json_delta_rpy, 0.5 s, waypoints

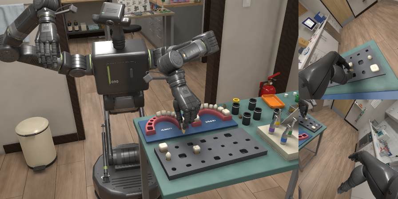R 378 -256 287, 0 0 -100, 100 0 0, 96, tips 15 -12 123, 21 106 124, 4 106 125, -13 107 122, -28 104 102. L 658 180 104, 1 0 -100, -93 -37 -1, 0, tips 15 -34 123, 17 -53 125, 6 -44 65, -10 -41 58, -21 -40 52. Base. Camera 1396 -35 617, -87 12 -47, 15 99 -4

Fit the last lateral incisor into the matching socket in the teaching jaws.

{"right": {"position": {"x": 0.3, "y": -0.5, "z": -0.4}, "thumb": {"thumb_x": 0.0, "thumb_y": 0.1, "thumb_z": 0.0}}, "left": {"position": {"x": -135.6, "y": -57.1, "z": -0.7}, "rotation": {"roll": 0.2, "pitch": 0.8, "yaw": 13.6}, "thumb": {"thumb_x": 0.9, "thumb_y": -9.7, "thumb_z": -2.9}, "index": {"index_x": 1.4, "index_y": 8.4, "index_z": -3.2}, "middle": {"middle_x": 0.0, "middle_y": -1.0, "middle_z": -2.0}, "ring": {"ring_x": -1.0, "ring_y": -1.0, "ring_z": -2.0}, "little": {"little_x": 0.0, "little_y": -0.9, "little_z": -0.8}}, "base": {"forward": 0.0, "left": 0.2, "turn_left": 0.0}}
